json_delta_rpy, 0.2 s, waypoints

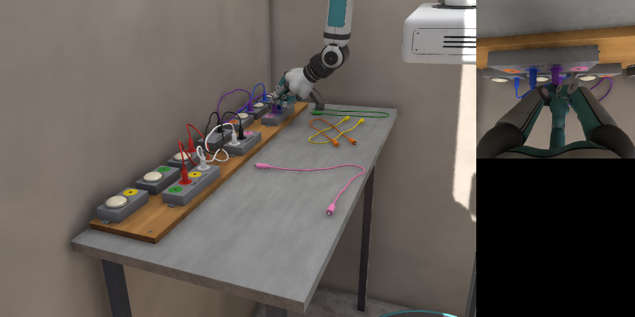R 586 -261 78, 77 -8 -63, 57 52 63, 18, tips 0 21 114, -5 5 130, 6 6 144, 15 -16 87, -7 -4 144. Base. Camera 78 1074 473, 41 -83 -38, -91 -42 -5

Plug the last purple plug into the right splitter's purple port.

{"arm": {"position": {"x": -0.4, "y": 0.2, "z": -0.6}, "rotation": {"roll": 0.0, "pitch": 0.1, "yaw": 0.0}, "grip": 0.13, "thumb": {"thumb_x": 0.0, "thumb_y": 3.9, "thumb_z": -4.6}, "index": {"index_x": -9.8, "index_y": 0.8, "index_z": -10.8}, "middle": {"middle_x": -11.9, "middle_y": -11.1, "middle_z": -11.0}, "ring": {"ring_x": -3.1, "ring_y": -0.5, "ring_z": 6.0}, "little": {"little_x": 14.8, "little_y": 7.5, "little_z": -10.6}}}
